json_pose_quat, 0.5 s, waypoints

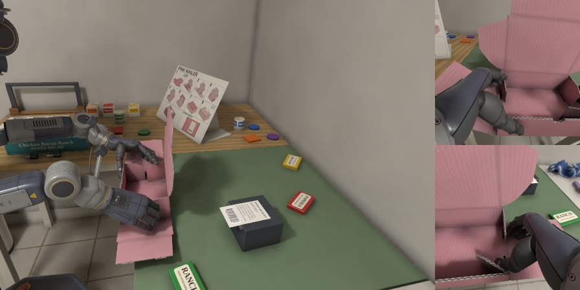R 476 -48 41, 15 51 -85, 95 -30 -1, 58, tips 16 9 124, 21 84 126, 4 81 125, -13 81 121, -28 83 109. L 446 142 63, 36 -62 -69, -91 -38 -13, 96, tips 14 12 123, 24 -107 124, 3 -106 125, -12 -107 122, -28 -104 103. Base. Camera 579 -648 554, 14 88 -45, 99 -14 4
{"right": {"position": [0.476, -0.048, 0.041], "rotation": [0.167, -0.776, -0.569, -0.217], "gripper": 0.058, "thumb": [0.016, 0.009, 0.124], "index": [0.021, 0.084, 0.126], "middle": [0.004, 0.081, 0.125], "ring": [-0.013, 0.081, 0.121], "little": [-0.028, 0.083, 0.109]}, "left": {"position": [0.446, 0.142, 0.063], "rotation": [0.162, 0.752, -0.531, 0.355], "gripper": 0.096, "thumb": [0.014, 0.012, 0.123], "index": [0.024, -0.107, 0.124], "middle": [0.003, -0.106, 0.125], "ring": [-0.012, -0.107, 0.122], "little": [-0.028, -0.104, 0.103]}, "base": [0.000, 0.000, 0.000]}

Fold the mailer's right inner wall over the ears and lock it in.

{"right": {"position": [0.427, -0.136, 0.061], "rotation": [0.200, -0.743, -0.607, -0.201], "gripper": 0.052, "thumb": [0.015, 0.013, 0.124], "index": [0.021, 0.080, 0.125], "middle": [0.004, 0.082, 0.125]}, "left": {"position": [0.445, 0.138, 0.058], "rotation": [0.175, 0.750, -0.531, 0.355], "gripper": 0.088, "thumb": [0.014, 0.007, 0.123], "index": [0.002, -0.117, 0.115], "middle": [0.014, -0.074, 0.124]}}
